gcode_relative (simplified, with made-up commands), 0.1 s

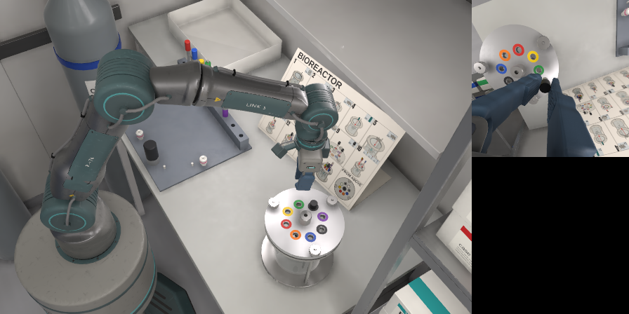R 389 -433 269, 0 1 -100, 84 54 1, 17. Base. Camera -248 -668 1223, 50 34 -80, 56 -83 0

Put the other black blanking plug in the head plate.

G91 G1 X-11.1 Y-20.7 Z-3.7 A0.0 B0.0 C0.0 S8.6
